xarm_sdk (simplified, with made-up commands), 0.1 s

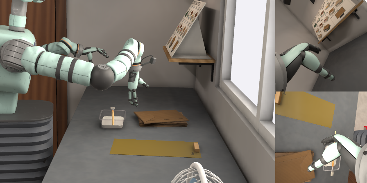R 553 -70 156, 50 44 -74, -56 -49 -67, 81, tips 13 -10 103, 18 88 104, 3 89 106. L 425 430 212, 56 13 -82, -76 -31 -57, 81, tips 12 10 103, 18 -89 104, 4 -89 105. Base. Camera 203 -1890 606, 18 96 -23, 98 -17 3
right.set_servo_cartesian([552.5, -70.2, 156.2, -138.0, 0.1, -48.6])
right.set_gripper_position(850)
right.move_thumb(12.9, -9.8, 103.5)
right.move_index(17.7, 88.4, 104.5)
right.move_middle(3.3, 88.9, 105.7)
left.set_servo_cartesian([424.8, 430.1, 212.3, -145.0, -4.2, -70.6])
left.set_gripper_position(850)
left.move_thumb(12.4, 10.3, 103.2)
left.move_index(17.7, -88.6, 104.4)
left.move_middle(3.8, -89.5, 105.1)
base.move(0.0, 0.0, 0.0)

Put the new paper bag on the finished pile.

right.set_servo_cartesian([552.1, -71.0, 158.4, -138.1, 0.1, -48.6])
right.move_thumb(13.0, -10.4, 103.6)
right.move_index(17.6, 88.1, 104.7)
right.move_middle(3.3, 89.3, 105.7)
left.set_servo_cartesian([425.1, 430.1, 212.1, -145.0, -4.2, -70.6])
left.move_thumb(12.4, 10.4, 103.7)
left.move_index(17.8, -88.9, 104.1)
left.move_middle(3.2, -90.2, 105.1)
base.move(-0.1, 0.0, 0.0)
